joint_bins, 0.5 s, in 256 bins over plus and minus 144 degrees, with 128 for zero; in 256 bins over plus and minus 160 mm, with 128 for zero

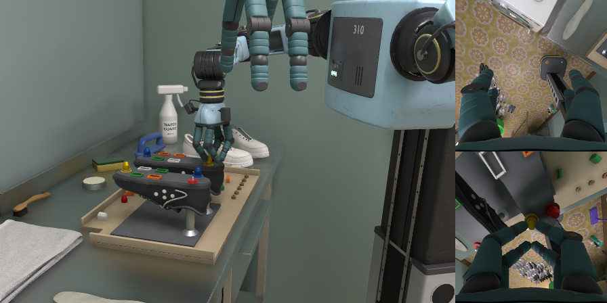R joints 69 67 -84 130 79 -83 -152, 347 -205 1080, -4 7 -100, -82 -57 0, 10, tips 18 -12 131, 19 14 130, -19 7 128, -19 -7 129. L joints -11 129 20 93 -52 93 -75, 429 389 1361, 0 0 -100, 0 -100 0, 112, tips 19 66 131, 19 -66 131, -19 -66 131, -19 66 131. Torso joints 888. Base. Camera 574 853 1413, -23 -93 -28, -97 23 3

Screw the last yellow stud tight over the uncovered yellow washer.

126 128 129 128 123 129 179 0 128 128 128 128 128 128 128 128 128 128 128 128 128 128 128 128 128 128 128 255 128 128 128 128 128 128 128 128 128 128 128 128 129 128 128 128
